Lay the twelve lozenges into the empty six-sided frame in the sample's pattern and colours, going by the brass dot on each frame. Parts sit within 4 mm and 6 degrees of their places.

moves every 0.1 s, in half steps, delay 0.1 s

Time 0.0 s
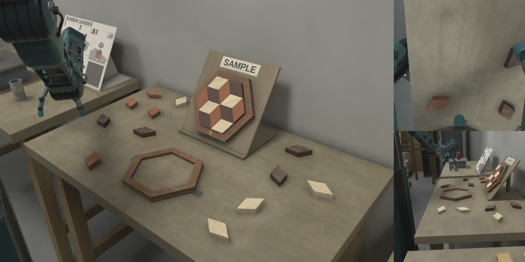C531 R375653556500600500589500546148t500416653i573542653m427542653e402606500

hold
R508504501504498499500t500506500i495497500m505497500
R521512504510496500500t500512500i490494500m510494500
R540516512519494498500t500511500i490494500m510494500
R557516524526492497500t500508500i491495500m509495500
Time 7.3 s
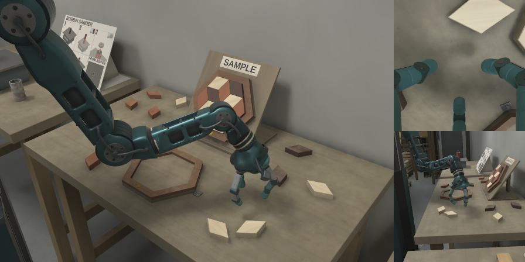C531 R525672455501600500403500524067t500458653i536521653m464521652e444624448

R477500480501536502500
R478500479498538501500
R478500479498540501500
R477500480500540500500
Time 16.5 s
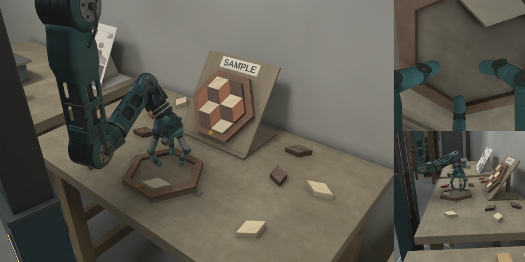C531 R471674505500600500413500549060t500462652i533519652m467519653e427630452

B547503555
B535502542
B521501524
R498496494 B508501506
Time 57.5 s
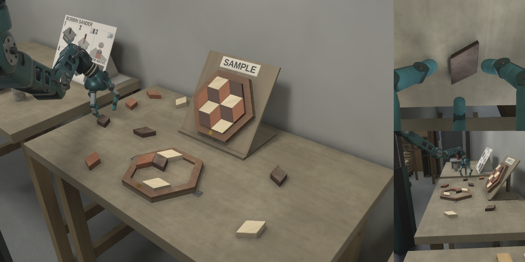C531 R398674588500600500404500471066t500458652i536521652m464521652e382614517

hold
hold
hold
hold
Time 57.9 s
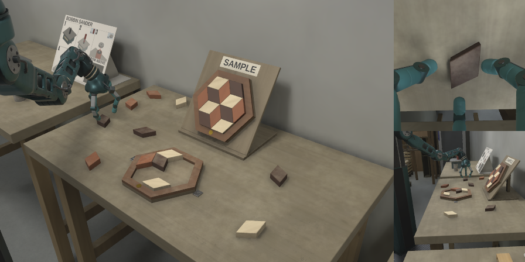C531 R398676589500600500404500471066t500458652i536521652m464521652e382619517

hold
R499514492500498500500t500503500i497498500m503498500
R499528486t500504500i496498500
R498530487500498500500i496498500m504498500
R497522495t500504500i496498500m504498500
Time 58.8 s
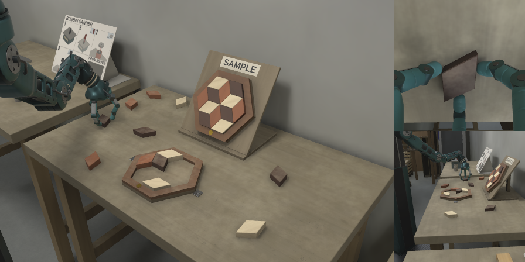C531 R398682586500600500405500470052t500465652i529517652m470517652e382622515

Rt500500501i499499499m501500500
Rt500503499i494497498m505497499
R500496500t500507498i490494497m509495497
R499480502t500509497i489494496m511494496
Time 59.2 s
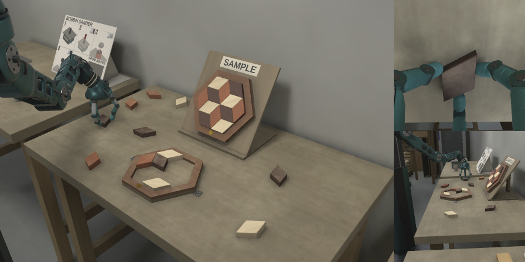C531 R398682586500600500405500470049t500466652i527516652m472516652e382622515

R498460499
R506452487i491495497
R514456470m509495497
R526466451
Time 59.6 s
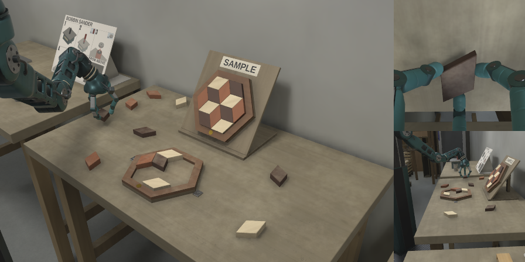C531 R399674585500600500405500470047t500467652i526515652m473516652e382623514

R534476435
R543488418
R546496408
R549500405499498502500
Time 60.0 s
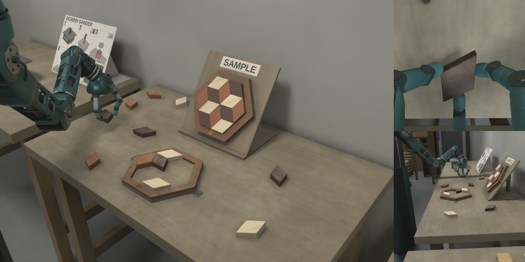C531 R406669569500600500405500470047t500467652i526515652m473516652e386634504

R547500407
R547500407
R547500407i492494497m508494497
R549500405i492494497m508494497
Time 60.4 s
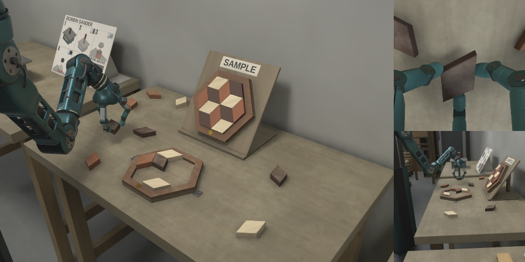C531 R416669549499600500405500469047t500467652i526515652m473516652e390644489

R547500407i492494497m508493497
R547500407i492494497m508493497
R550500406i492494497m508493497
R549500408i492494497m508493497
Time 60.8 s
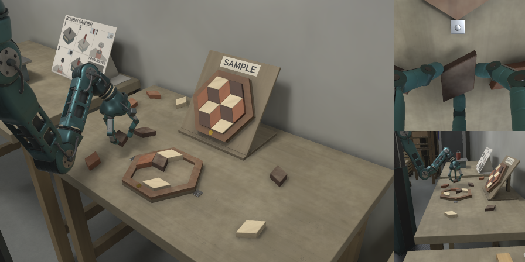C531 R427669529499600500405499469047t500467652i526515652m473516652e393650475

R547502407i492494497m508493497
R547504407498498499500i492494497m508493497
R547506407i492494497m508493497
R544506414i492494497m507493497
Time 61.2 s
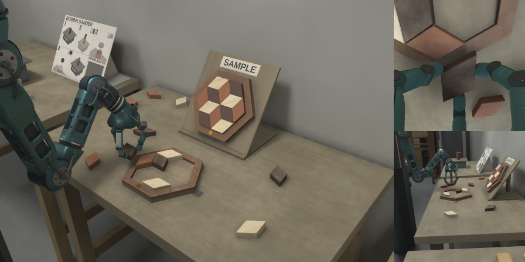C531 R437670508499600500405500468047t500467652i526515652m473516652e393654462

R539508423t500509497i493494497m507493497
R530508442i493493497m507493497
R522506458i493493497m507492497
R511502478i493493497m507492497
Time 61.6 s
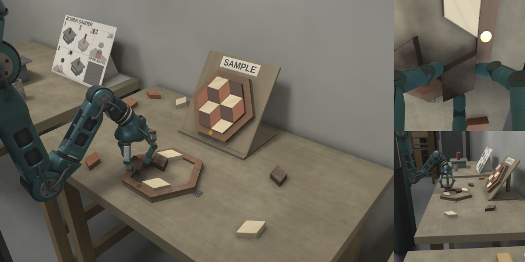C531 R444671493499600500405500468047t500467652i526515652m473516652e390655453

Ri493493497m507492497
Ri493493497m507492497
Ri493493497m507492497
Ri493493497m507492497
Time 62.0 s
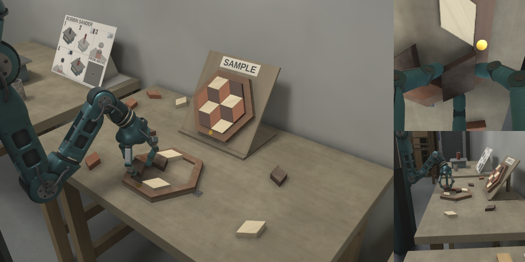C531 R445671491500600500405500468047t500467652i526515652m473516652e389655452

R500504500i493493497m507492497
R501510498500498500500i493493497m507492497
R501518498i493493497m507492497
R500526500i493493497m507492497
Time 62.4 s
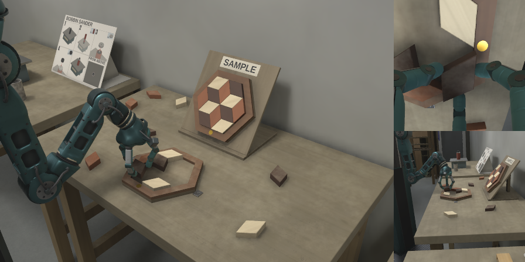C531 R445673491500600500405500467047t500467652i526515652m473516652e389655452

R498526499i493493497m507492497
R498520499i493493498m507492497
R500512500i494493498m507492497
Ri494493497m507492497
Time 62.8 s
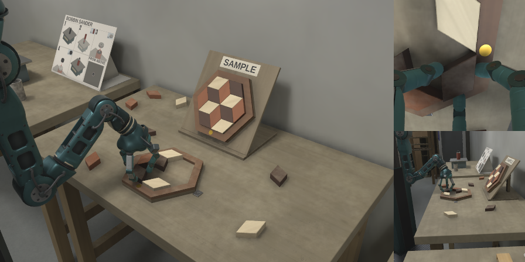C531 R445678491500600500405500467047t500467652i527515652m473516652e386655450

Ri493493497m507492497
Ri494493497m507492497
Rt500507498i495495498m505494498
Rt500502499i498498499m502498499
Rt500499500i501500500m499500500
Rt500499500i501501500m499501500
Rt500499500i502501500m498501500
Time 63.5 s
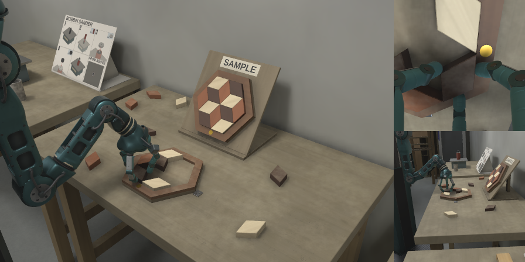C531 R445678491500600500405500467050t500465652i527516652m472516652e386655449

Rt500498500i502501500m498501500
Rt500497500i503502500m498501500
Rt500499500
R500498500i501501500
R500490500
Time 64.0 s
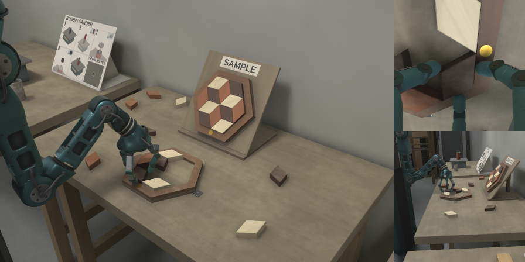C531 R445678491500600500405500467055t500462652i530518652m469518652e386655449

R500482500i502501500m499501500
R500480500
R500480500t500499500
Rm499501500
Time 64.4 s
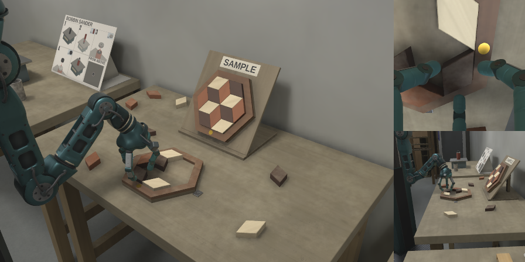C531 R445675491500600500405500467057t500463652i532518652m468518652e387655450

R500496500
hold
hold
R500496500
R500484500e500484500
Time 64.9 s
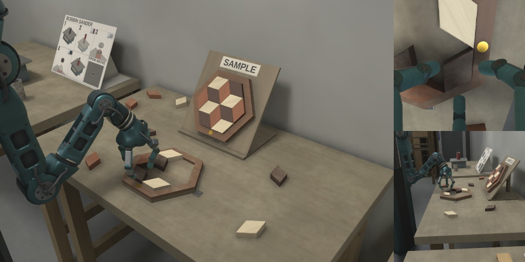C531 R445673491500600500405500467059t500462652i532519652m467519652e388655451

R500470500e498466499
R500456500e500456500
R500448500e505456504
R500448500e505456504
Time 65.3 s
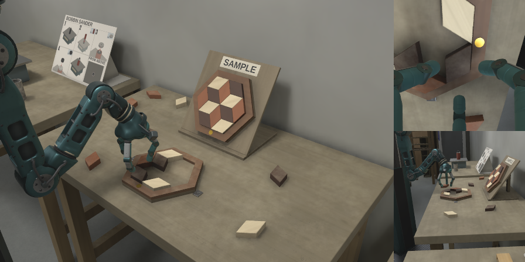C531 R445666491500600500405500467059t500462652i532519652m467519652e389649451

R500454500e502458501
R500456500e500458500
R500458500e498458499
R500460500e498458499
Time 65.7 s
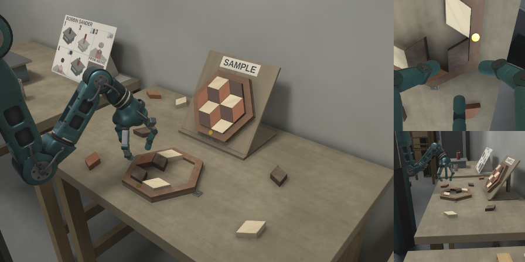C531 R445655491500600500405500467059t500462652i532519652m467519652e389640452

R500462500e497458497
R500472500e492458494
R500486500
hold
